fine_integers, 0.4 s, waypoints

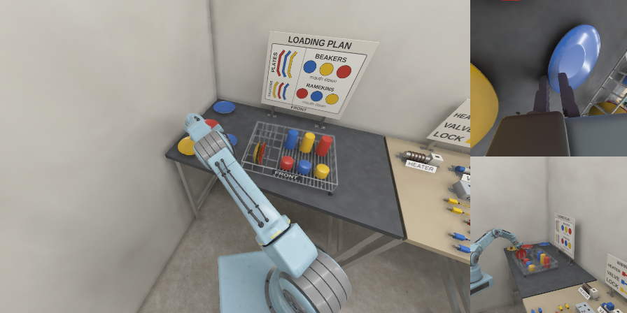R 734 189 17, 19 -50 -85, 29 -79 53, 15. Base. Camera 19 175 679, 67 -8 -73, -11 -99 0
73435,18890,1675,25439,4548,1363,1460,0,0,0

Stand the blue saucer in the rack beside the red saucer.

73437,18871,1649,25442,4547,1361,0,-11,-9,-4
